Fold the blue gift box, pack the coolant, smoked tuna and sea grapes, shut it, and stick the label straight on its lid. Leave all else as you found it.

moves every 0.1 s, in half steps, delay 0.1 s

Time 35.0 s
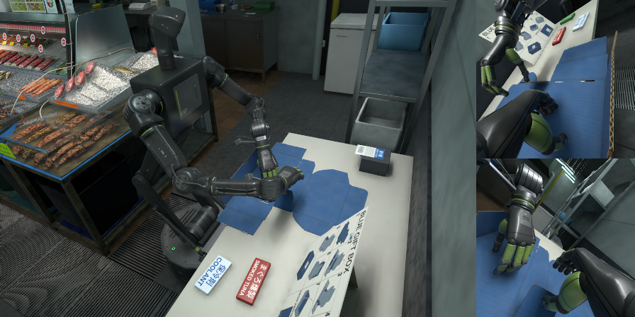C537 R533696464524591535550458575056t515511625i521582625m504582625r488582622l473584609e442665445 L511712490500600498475502597051t515483624i521415625m504419625r487415622l473413610e508672590

R511540523i500495500m500495500r500495500l500494500 Lt500503501m500498501
R505538515i500495500m500495500r500495500l500494500 Lt500504501i499503500
R502532507i500495500m500495500r500494500l500494500 Lt500505501i499502500
R499520502i500495500m500495500r500494500l500494500
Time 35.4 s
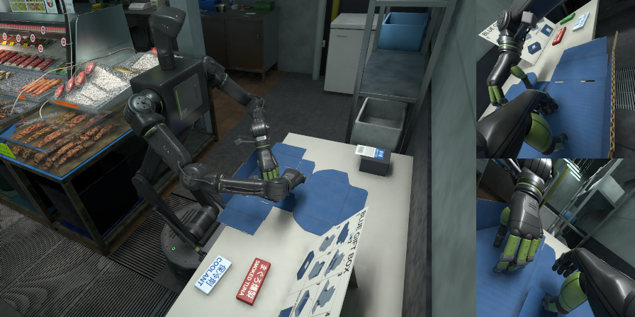C537 R536705469521591534549460577050t515510625i521575625m504575625r488575622l472575609e446665450 L511712490500600499475501597051t515483624i521415625m504419625r487415622l473413610e508672590

R496512499i500495500m500495500r500494500l500495500 Lm500497500
R492498493495498502500i500495500m500495500r500494500l500495500 Lt500506500
R489476483489496507500i500495500m500495500r500494500l500495500
R483454471481494510500i500495500m500495500r500494500l500495500 Lt500506501
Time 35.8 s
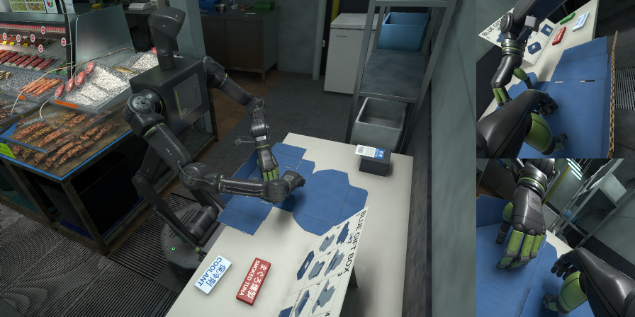C537 R535707468520592533549462578042t515512624i521569625m504569625r488568622l472568609e446665450 L511712490500600499475501597052t515483624i521415625m504418625r487415622l473413610e508672590

R474450459477492511500i500495500m500495500r500494500l500495500
R470462453476492513500i500495500m500495500r500494500l500495500 Lt500506501
R471476450474494514500i500495500m500495500r500494500l500496500
R480490455476496513500i500495500m500495500r500494499l500496500
